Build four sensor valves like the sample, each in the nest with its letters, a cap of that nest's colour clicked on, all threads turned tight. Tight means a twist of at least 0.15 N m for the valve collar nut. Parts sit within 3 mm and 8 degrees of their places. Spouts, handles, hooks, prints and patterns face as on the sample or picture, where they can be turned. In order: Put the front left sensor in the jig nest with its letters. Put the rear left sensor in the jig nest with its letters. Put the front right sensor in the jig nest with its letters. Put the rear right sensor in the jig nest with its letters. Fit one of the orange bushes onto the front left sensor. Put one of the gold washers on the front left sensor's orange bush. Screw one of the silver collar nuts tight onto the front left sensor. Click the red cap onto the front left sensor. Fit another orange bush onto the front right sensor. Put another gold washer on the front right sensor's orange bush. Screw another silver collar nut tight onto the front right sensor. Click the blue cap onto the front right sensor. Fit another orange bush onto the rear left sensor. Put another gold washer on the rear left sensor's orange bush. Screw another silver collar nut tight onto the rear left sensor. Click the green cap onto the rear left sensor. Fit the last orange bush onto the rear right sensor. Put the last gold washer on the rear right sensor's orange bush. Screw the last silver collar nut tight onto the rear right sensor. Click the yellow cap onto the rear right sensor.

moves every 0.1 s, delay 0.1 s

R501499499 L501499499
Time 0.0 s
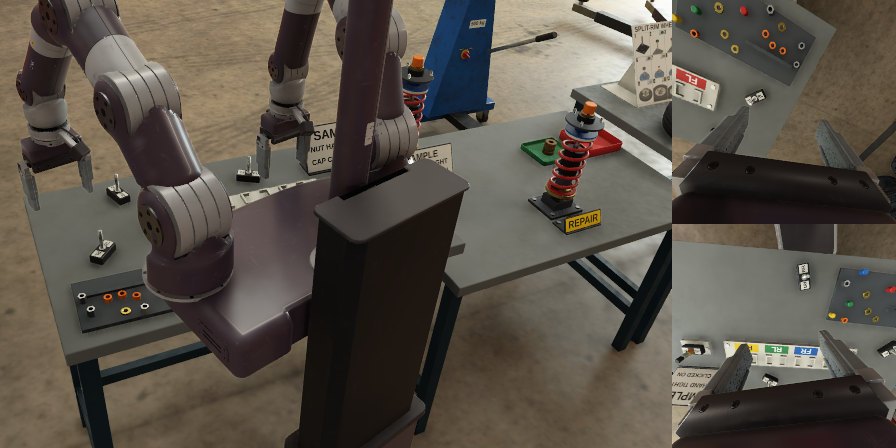C537 R489702560500600501426500433094e505581536 L386702518500600500425500434094e418594481

B501500497
B503499489
B505497477
B507495466
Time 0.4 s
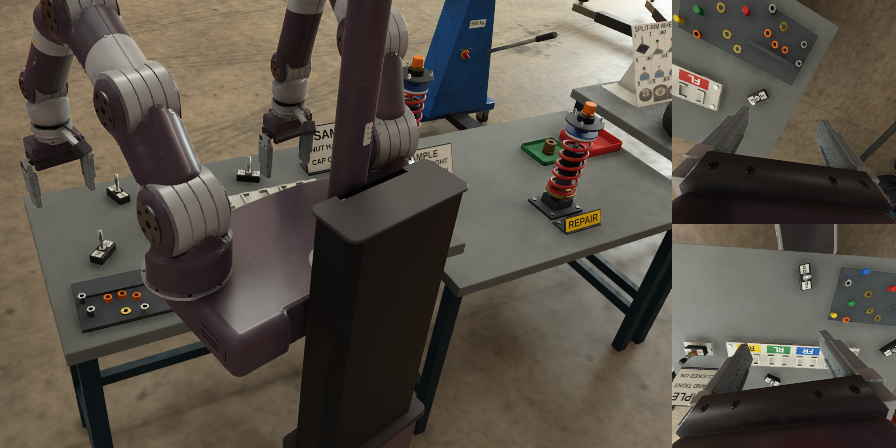C537 R491702560500600501424500435094e506581536 L387702521500600500424500435094e418594483

B509494456
B512493446
B514492438
B515491432
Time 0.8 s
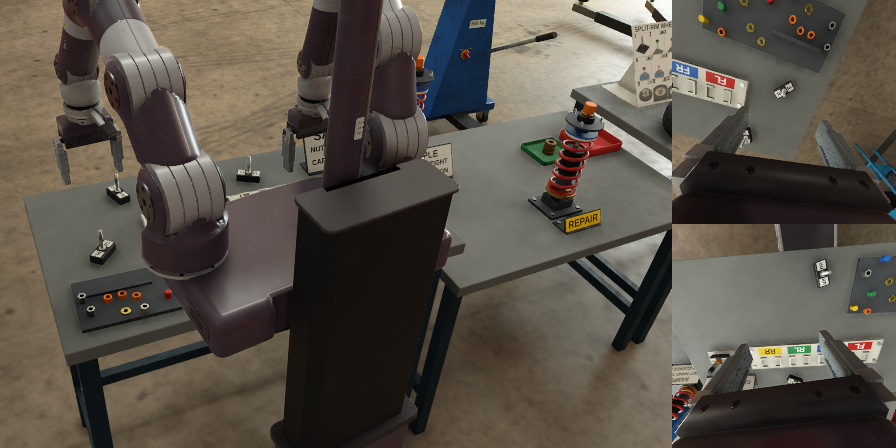C537 R505702567500600501416500446094e515581540 L396702542500600500415500447094e422594499

B515491427
B516490423
B517489421
B517489421
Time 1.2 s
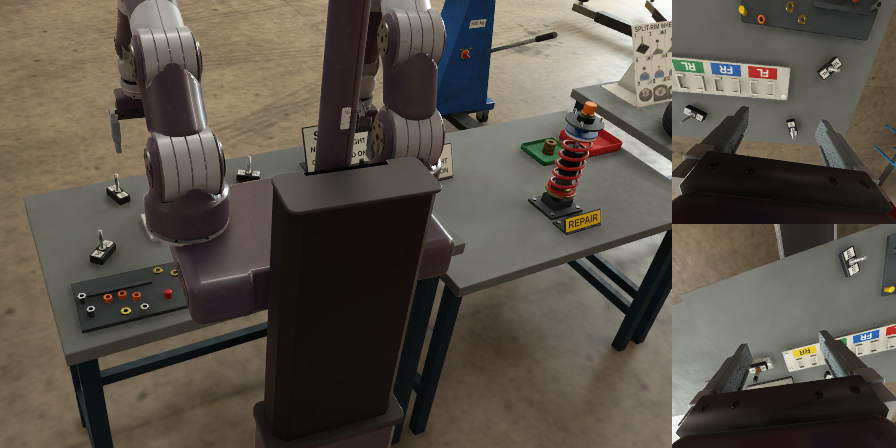C537 R528702572500600501406500466094e532581544 L417702572500600500406500467094e432594523

B517490423
B516490427
B514491432
B513492439
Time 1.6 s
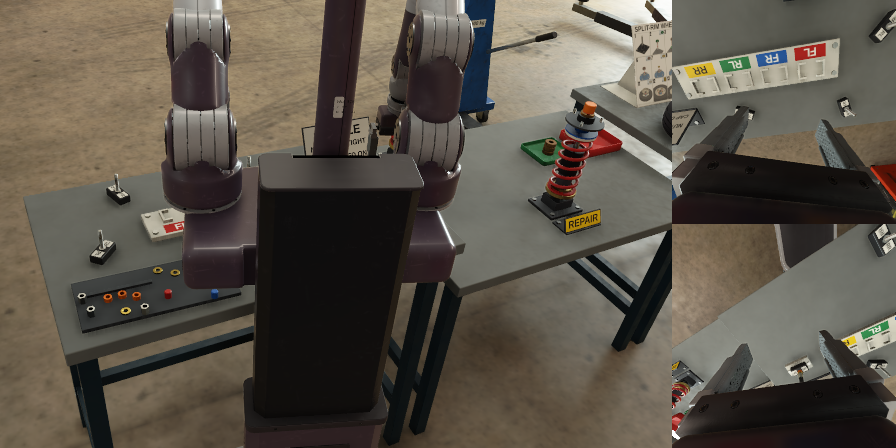C537 R553702573500600501401500489094e550581544 L445702598500600500401500489094e448594547

B512494447
B510495456
B507496466
B505497478
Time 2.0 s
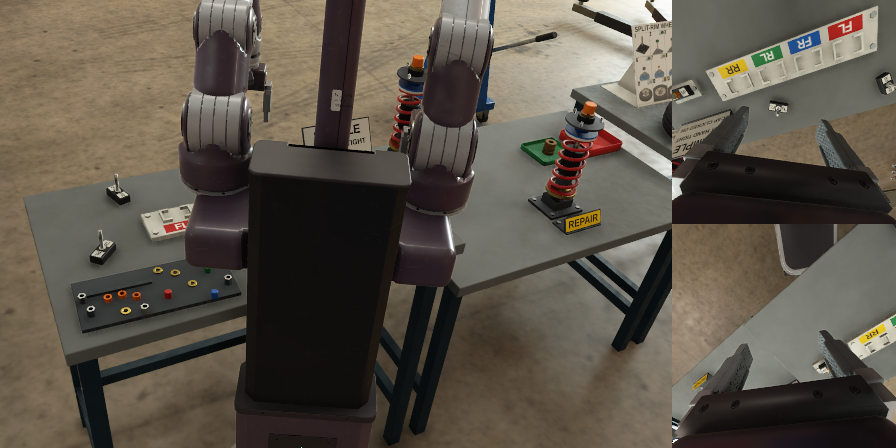C537 R569702569500600501400500504094e563581541 L466702610500600500400500504094e463594561

B502498489
hold
hold
hold
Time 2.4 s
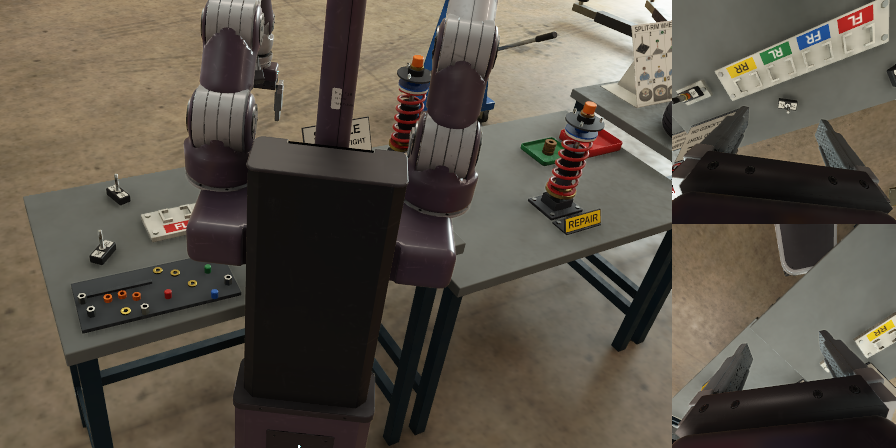C537 R572702568500600501400500507094e566581540 L470702612500600500400500507094e467594564

hold
hold
hold
hold
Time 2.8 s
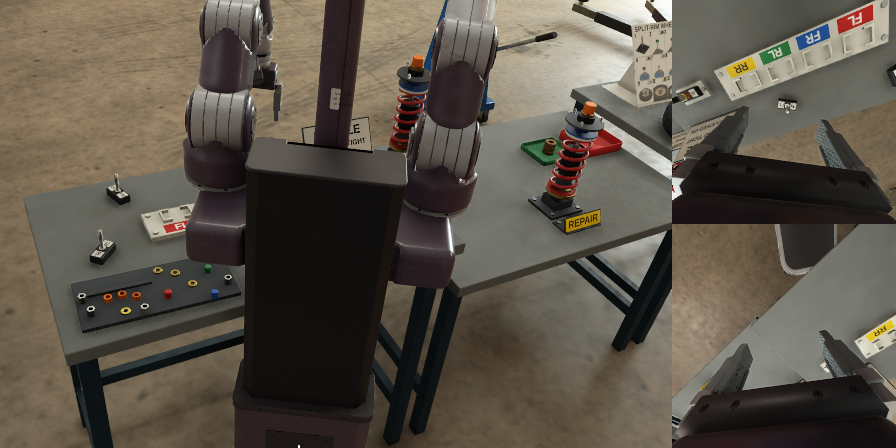C537 R572702568500600501400500507094e566581540 L470702613500600500400500507094e467594564

hold
R505499495 L499503500500506500500
R512499492 L499508503500514500460
R522500486 L498515506500526500460
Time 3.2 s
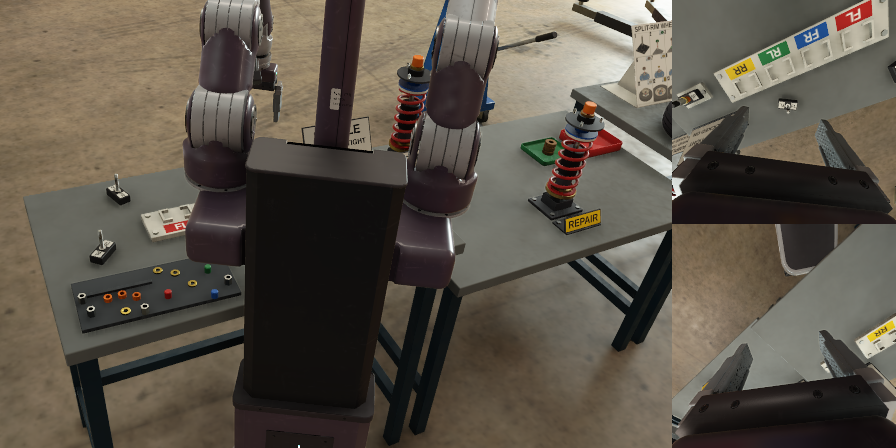C537 R574702567500600501400500507094e567581540 L470703613500600500401500514094e467594564

R532500480 L497522508500536500463
R538499476 L496528511500541500500
R540499475 L495532513501543500500
R540499475 L494534513501543500500
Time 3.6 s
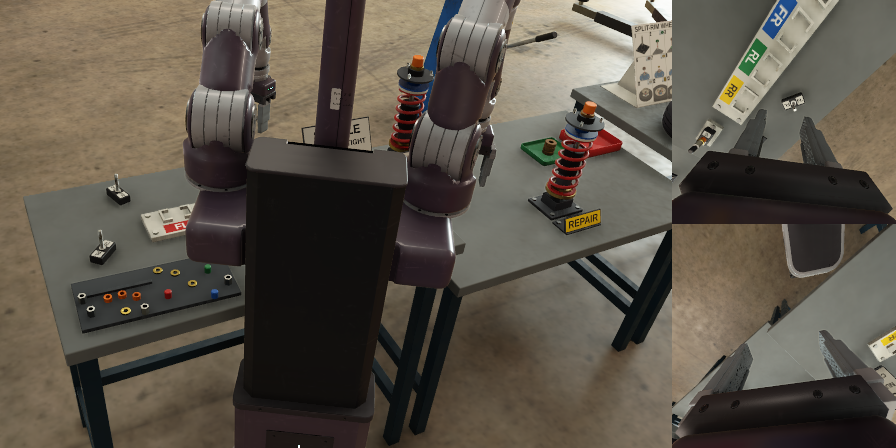C537 R587702558500600501400500507094e575580535 L469714617500600499422500563048e466603570

R539499476 L494534512501543500500
R533499479 L495532512501542500500
R527500482 L496528511501540500500
R519500487 L496523509501533500500
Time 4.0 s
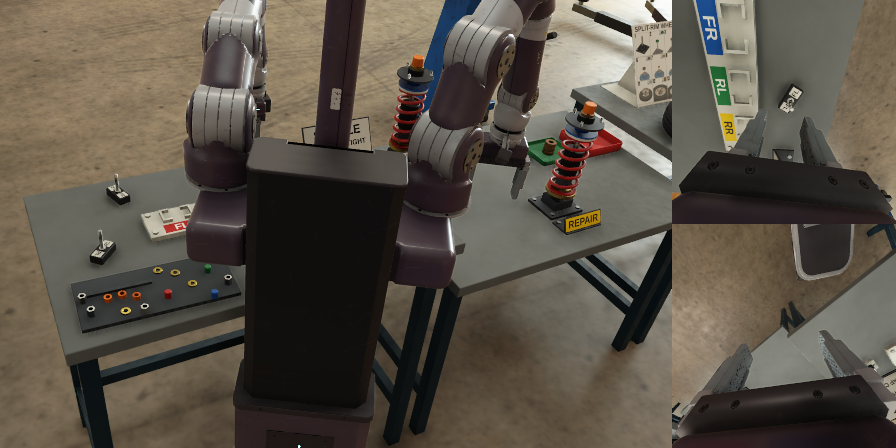C537 R601702550500600501400500507094e585580529 L467726622500600500467500594048e465616577

R511499492 L496518506501523500500
R505499496 L497513504501512500500
L499508501
L500504500
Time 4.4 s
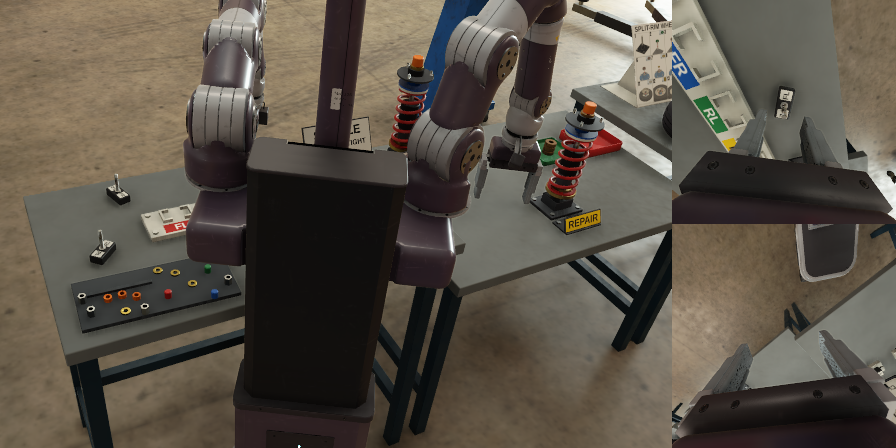C537 R607702546500600501400500507094e588580527 L466736626500600500503500600048e464625579

hold
L499499499500500500500
hold
hold
L500499499
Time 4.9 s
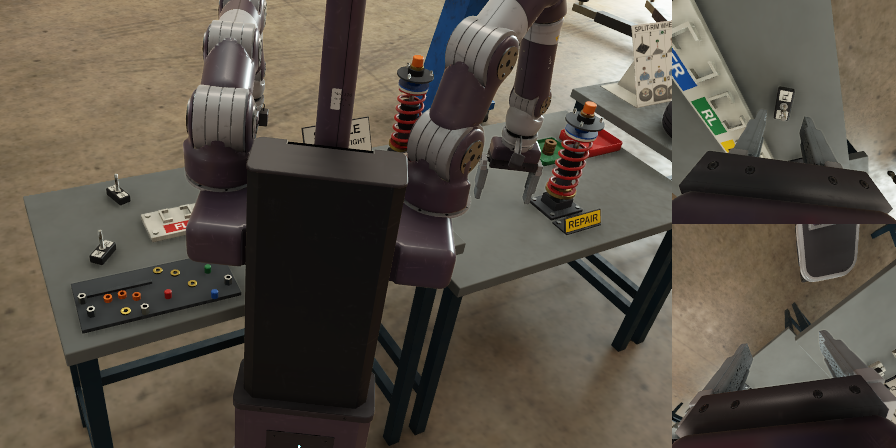C537 R607702546501600500400501507094e588580527 L466736626500600500503500600048e464626580

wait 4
R499499498 L499499498
R499498498 L499498498
R499498498
hold
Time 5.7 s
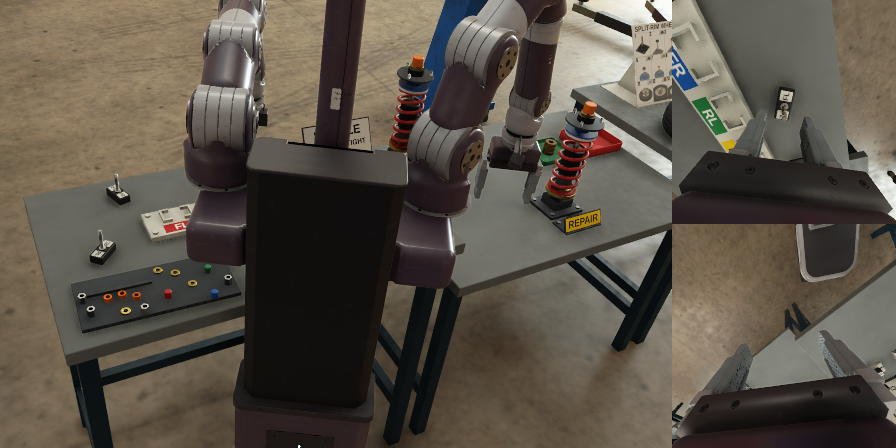C537 R607702546501600500400501507094e588580526 L466736626500600500503500600048e464626580

hold
L499504499
L499511500
L500520500
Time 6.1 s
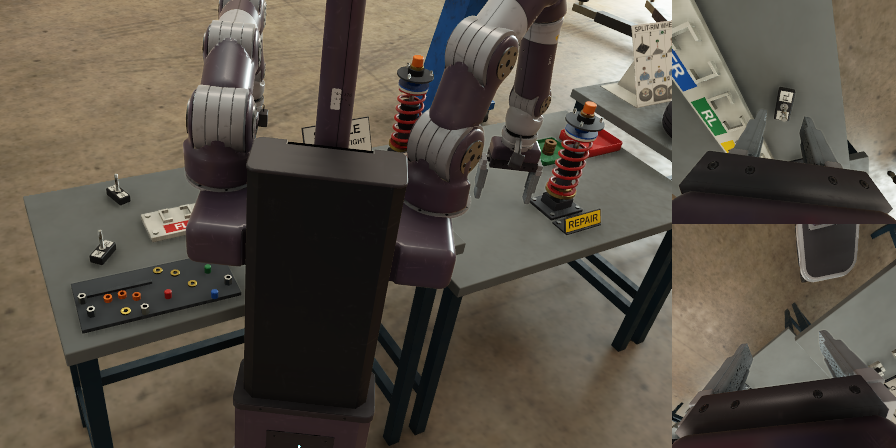C537 R607702546501600500400501507094e588580526 L465737626500600500503500600048e464626580

L500527499
L500528498
L499524499
L499517499
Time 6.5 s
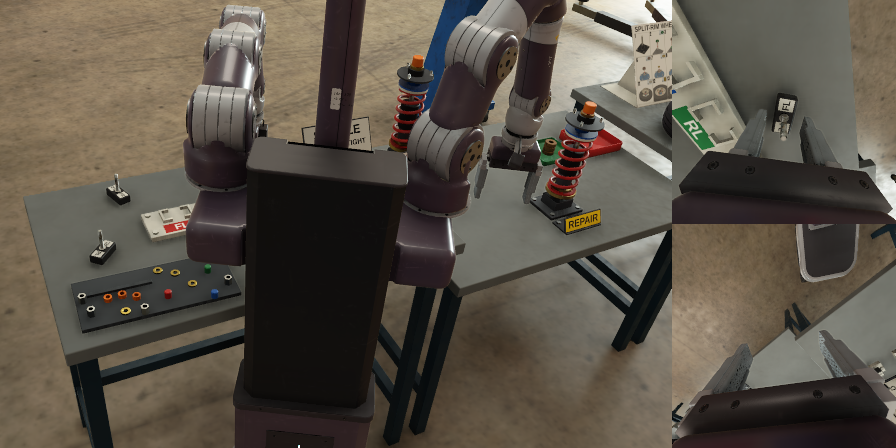C537 R607702546501600500400501507094e588580526 L466749626500600500503500600048e464636581

L500510499
L500504499
hold
hold
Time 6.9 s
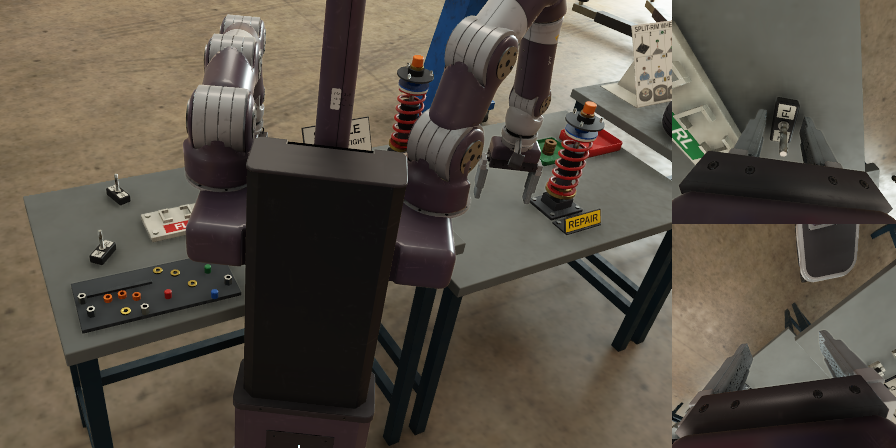C537 R607702546501600500400501507094e588580526 L466753626500600500503500600048e465641582

L499500499500500500474
hold
L500499499
hold
L499495498
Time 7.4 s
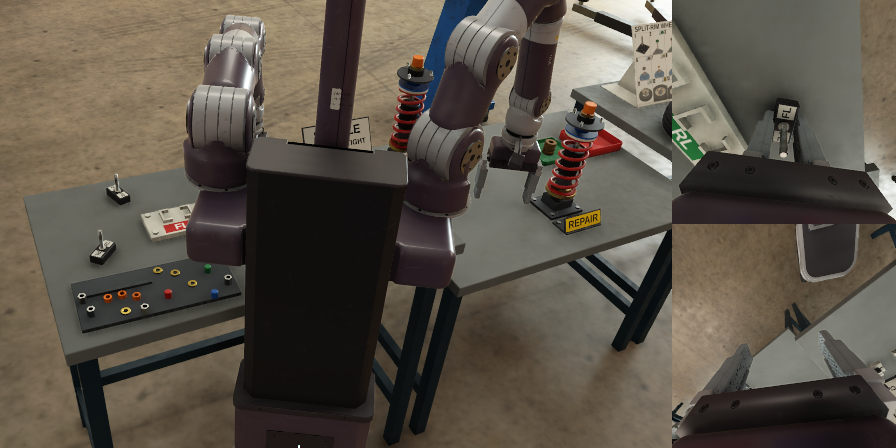C537 R607702546501600500400501507094e588580526 L466753626500600500503500600030e464641582

L498487497500499500492
L493481490500498500500
L484480477500495500500
L476484466500492499500
